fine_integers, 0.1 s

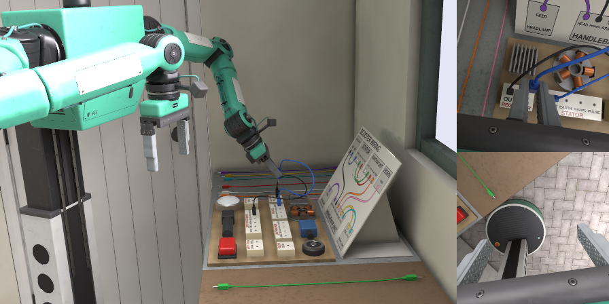R 457 -243 375, -1 0 -100, 1 -100 0, 110. L 424 443 120, 53 25 -81, 43 -91 0, 11. Base. Camera 1026 -1108 671, -43 86 -27, 90 44 -5
45656,-24344,37547,31410,144,-84,11000,42372,44258,12044,-27971,-6241,-9080,1075,0,0,0

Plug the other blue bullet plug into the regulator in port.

45643,-24327,37553,31414,145,-73,11000,41792,44308,8519,-27480,-6156,-10080,0,-6,6,6
